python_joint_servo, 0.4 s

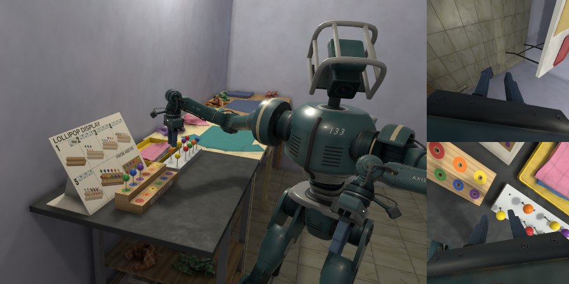R joints -53 57 82 99 -107 116 -5, 168 -636 153, 0 0 -100, -35 -94 -1, 40. L joints 95 65 -89 141 61 -83 -12, 409 217 181, 57 0 -82, 82 1 57, 28. Torso joints 355. Base. Camera 1122 424 659, -72 -62 -33, -67 74 7
right.servo_j([-0.925, 0.997, 1.427, 1.731, -1.859, 2.017, -0.091])
right.gripper.move(0.040)
left.servo_j([1.654, 1.142, -1.561, 2.460, 1.067, -1.448, -0.215])
left.gripper.move(0.028)
torso.move(0.355)
base.move(0.000, 0.000, 0.000)

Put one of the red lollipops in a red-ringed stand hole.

right.servo_j([-1.035, 0.836, 1.578, 1.694, -1.898, 2.013, -0.325])
left.servo_j([1.653, 1.142, -1.562, 2.460, 1.065, -1.447, -0.214])
